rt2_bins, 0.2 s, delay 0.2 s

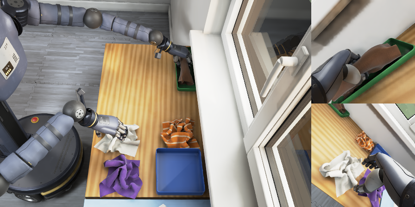R 550 -158 874, 0 0 -100, 95 32 0, 70, tips 15 4 125, 21 89 126, 4 89 125, -12 90 121, -28 91 108. L 814 344 789, 32 0 -95, -95 -1 -32, 14, tips 16 -33 123, 21 -64 125, 4 -62 124, -13 -61 122, -28 -62 110. Base. Camera 755 -698 1846, -4 59 -80, 99 14 5

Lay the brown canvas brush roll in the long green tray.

0 128 128 128 128 128 128 69 128 128 128 128 128 128 128 128 128 128 128 128 128 128 128 128 128 128 127 129 129 255 128 128 128 128 128 128 128 128 128 128 128 128 128 128 128 128 128 128
